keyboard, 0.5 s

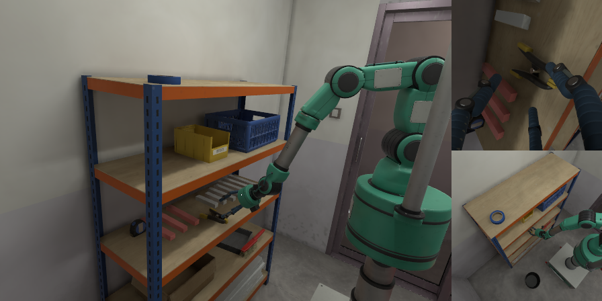R 49 661 1173, -60 67 44, 78 37 50, 82. Camera 751, 2 29 96, 100 -7 0

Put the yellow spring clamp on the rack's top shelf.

> a10 f9 w15
